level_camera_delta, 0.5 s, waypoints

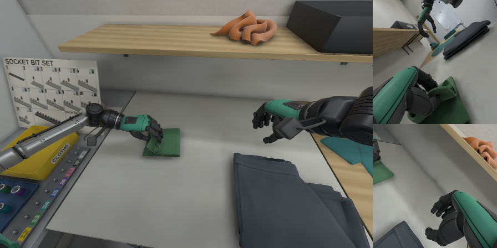R 203 312 276, -3 99 16, -21 -17 96, 32, tips 15 23 125, 21 70 125, 4 71 125, -13 71 122, -27 72 110. L -125 449 357, 49 87 0, -87 49 2, 3, tips 15 -43 121, 21 -62 125, 4 -60 125, -13 -55 122, -27 -57 109. Base. Head 8 38. Camera 1296, -1 71 70, 100 2 0

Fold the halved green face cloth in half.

R500500500500500500499t500500499i500499500m500500499r500500500l500500500 L496513500500500498497t502484493i500513495m500508497r500500500l500500500
